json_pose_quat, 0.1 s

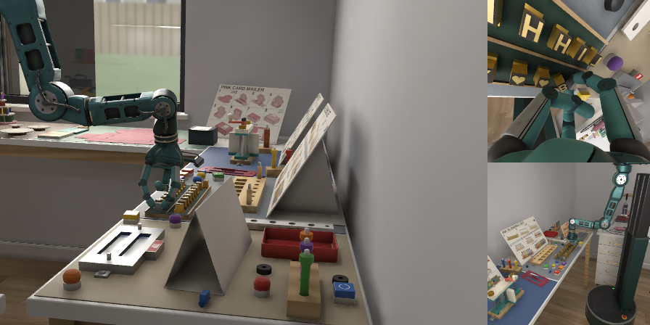R 402 -97 30, -16 -39 -91, -35 -84 42, 26, tips 0 30 107, 15 9 153, -15 8 153. Base. Camera 282 -1251 372, 27 94 -20, 96 -27 4
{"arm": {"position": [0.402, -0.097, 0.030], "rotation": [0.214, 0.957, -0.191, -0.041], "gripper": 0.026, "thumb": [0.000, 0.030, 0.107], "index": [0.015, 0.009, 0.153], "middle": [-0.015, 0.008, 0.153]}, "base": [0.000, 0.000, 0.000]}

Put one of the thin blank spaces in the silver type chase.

{"arm": {"position": [0.402, -0.099, 0.037], "gripper": 0.011, "thumb": [0.000, 0.030, 0.106], "index": [0.004, 0.003, 0.147], "middle": [-0.004, 0.003, 0.147]}}
